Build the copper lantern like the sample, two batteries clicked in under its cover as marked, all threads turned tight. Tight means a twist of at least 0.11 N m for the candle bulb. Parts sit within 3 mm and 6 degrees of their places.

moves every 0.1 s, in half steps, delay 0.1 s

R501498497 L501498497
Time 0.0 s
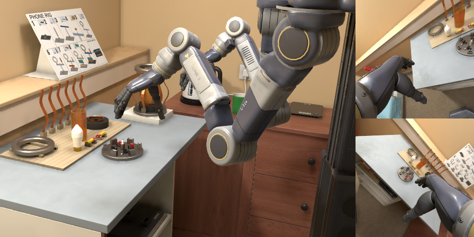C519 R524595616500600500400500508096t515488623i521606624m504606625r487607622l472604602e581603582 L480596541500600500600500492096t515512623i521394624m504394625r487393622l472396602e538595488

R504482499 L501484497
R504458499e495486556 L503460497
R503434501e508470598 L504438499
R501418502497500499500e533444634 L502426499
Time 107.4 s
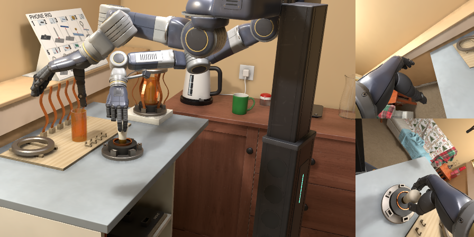C519 R457633617501600499508499400034t514522624i524571625m506571625r490540564l479539558e524579665 L430579518480598502597520490096t515512623i521394624m504394625r487393622l472396602e456537584

R504500501502572499500t502515497r500500497l501500497
R503500501500594500500
R503500501498598501500r500500497l500500498
R503500501500594500500l500500498
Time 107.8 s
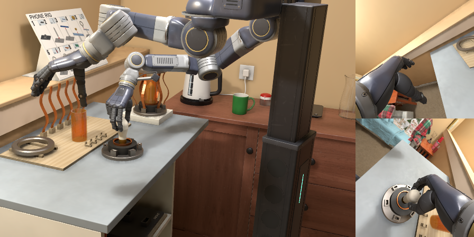C519 R457633618501600499451500413033t515523624i524571625m507571625r490540561l479539554e535587673 L431579518480598502597520490096t515512623i521394624m504394625r487393622l472396602e456537584

R503500501500592500500r500501497
R502500499500590500500
R502500499500594500500l500501499e513528469
R501500502500600500500
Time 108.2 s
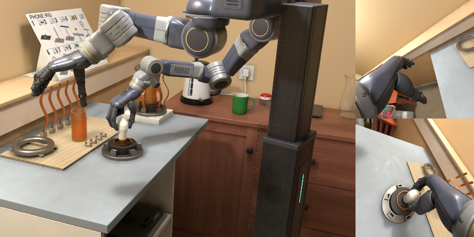C519 R457633618500600498406499465033t515523624i524571625m507570625r490540558l479539553e545596672 L431579518480598502597520490096t515512623i521394624m504394625r487393622l472396602e456537584

R501500502502604499500r499501499l500501499
R501500502502606499500
R501500504502606499500e446490437
R501500504502606499500t506516497r500501499l500501499
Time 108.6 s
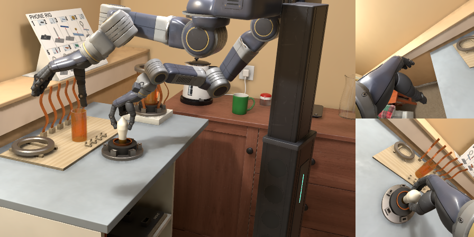C519 R457633618498600498409499541033t511522624i524570625m507570625r490541557l478540552e542600660 L431579518480598502597520490096t515512623i521394624m504394625r487393622l472396602e456537584

R501500504502596499500t509516497
R502498499502576499500
R499498498500550500500t514516497r500501499
R497498497500524500500t516515497i499494499m499498499
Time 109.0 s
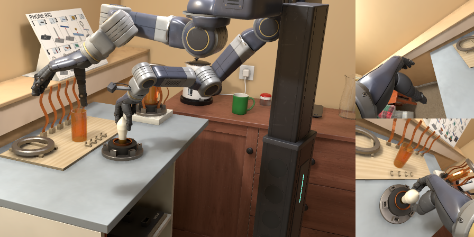C519 R458633618498600500451499587028t507524623i524569625m507565624r490542556l478541551e531596647 L431579518480598502597520490096t515512623i521394624m504394625r487393622l472396602e456537584

hold
hold
Rt513515497m500499500
hold
